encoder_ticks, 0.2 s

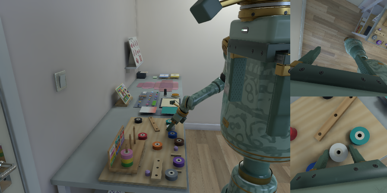R joints -23 47 -13 110 21 -64 85, 312 -421 29, 46 -25 -85, -47 -88 0, 63. L joints 17 138 -16 115 162 -91 32, 292 449 500, 0 0 -100, 0 -100 0, 110. Torso joints 451. Base. Camera 441 725 611, 2 -95 -31, -100 -1 -3
1787,2582,1896,3302,2287,1316,3019,63,2247,3620,1866,3353,3887,1016,2416,110,451,0,0,2048

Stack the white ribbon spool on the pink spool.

1788,2581,1896,3301,2287,1316,3018,43,2247,3620,1866,3353,3887,1016,2416,110,451,0,0,2048
